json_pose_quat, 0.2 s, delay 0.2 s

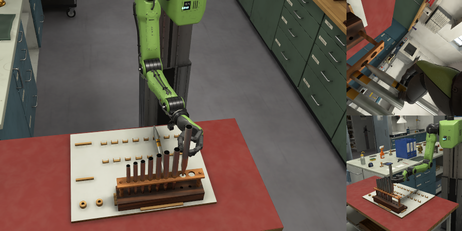R 677 -220 1168, 79 -61 2, 61 79 0, 17, tips 15 30 124, 24 62 125, 7 62 126, -10 36 64. Base. Camera 1470 -638 2167, -67 30 -68, 35 93 6
{"arm": {"position": [0.677, -0.220, 1.168], "rotation": [0.674, 0.224, 0.665, -0.230], "gripper": 0.017, "thumb": [0.015, 0.030, 0.124], "index": [0.024, 0.062, 0.125], "middle": [0.007, 0.062, 0.126], "ring": [-0.010, 0.036, 0.064]}, "base": [0.000, 0.000, 0.000]}

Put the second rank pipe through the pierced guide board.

{"arm": {"position": [0.677, -0.220, 1.134], "rotation": [0.674, 0.224, 0.665, -0.229], "gripper": 0.002, "thumb": [0.018, 0.056, 0.114], "index": [0.022, 0.051, 0.121], "middle": [0.006, 0.048, 0.120], "ring": [-0.010, 0.035, 0.064]}}
